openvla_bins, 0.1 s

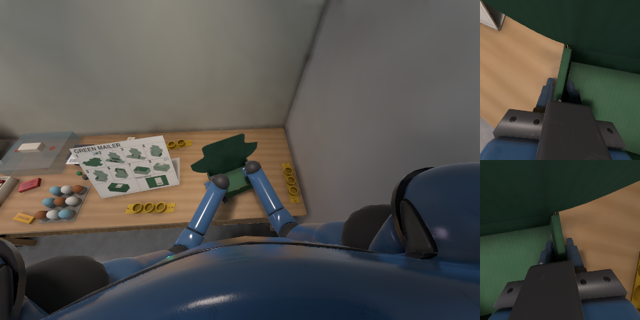R 60 57 959, 0 7 100, 90 -44 3, 27. L -162 148 902, -35 22 91, 88 -25 40, 27. Base. Camera 868, 0 -53 -85

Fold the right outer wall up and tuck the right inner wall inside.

128 127 127 128 128 128 67 128 128 127 128 128 128 69 128 128 128
